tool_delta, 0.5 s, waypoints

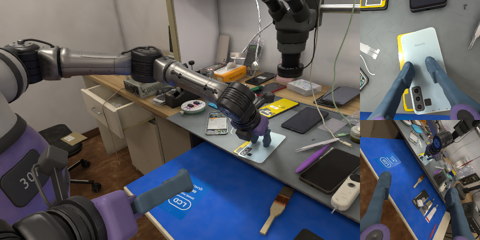R -76 255 277, 41 41 81, 87 -43 -23, 100. L 177 434 642, 39 82 42, 73 0 -68, 22. Camera 455, -6 47 88, 99 13 0

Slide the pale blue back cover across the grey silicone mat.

R500500500 L473494483500500500500
